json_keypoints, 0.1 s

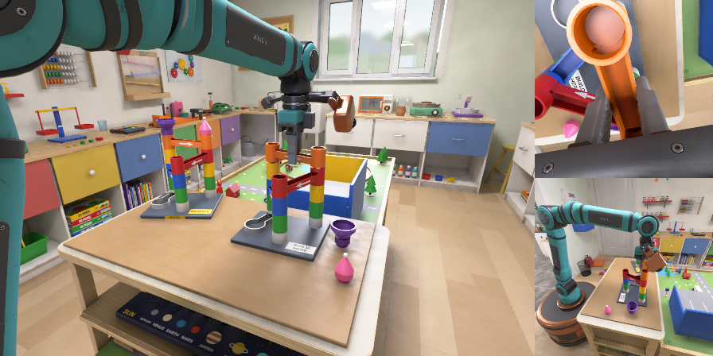R 735 186 960, 0 0 -100, 91 41 0, 24. Camera 221 -291 1151, 63 71 -33, 75 -67 -2
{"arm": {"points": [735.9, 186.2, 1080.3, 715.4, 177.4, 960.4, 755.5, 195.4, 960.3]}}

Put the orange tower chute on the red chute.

{"arm": {"points": [735.8, 186.0, 1076.9, 726.1, 182.1, 956.9, 744.7, 190.4, 956.9]}}
